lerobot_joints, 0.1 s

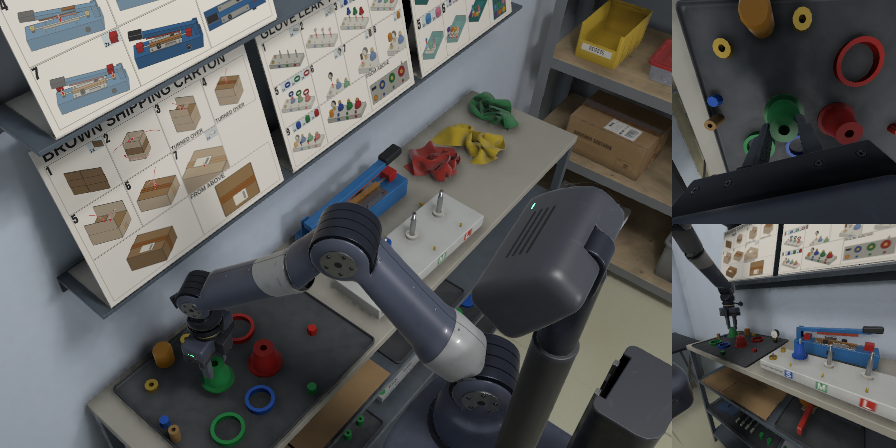R joints -26 48 75 0 57 11, 526 228 932, 0 0 -100, 25 -97 0, 36. Torso joints 541. Base. Camera -157 665 2114, 45 -54 -71, -77 -64 0
{"j1.pos": -26.0, "j2.pos": 47.8, "j3.pos": 74.8, "j4.pos": -0.1, "j5.pos": 57.1, "j6.pos": 11.4, "grip.pos": 32, "t1.pos": 540.6, "forward.pos": 0.0, "left.pos": 0.0, "turn_left.pos": 0.0}

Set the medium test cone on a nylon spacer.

{"j1.pos": -24.6, "j2.pos": 40.2, "j3.pos": 82.7, "j4.pos": -0.2, "j5.pos": 57.4, "j6.pos": 11.2, "grip.pos": 23, "t1.pos": 540.6, "forward.pos": 0.0, "left.pos": 0.0, "turn_left.pos": 0.0}
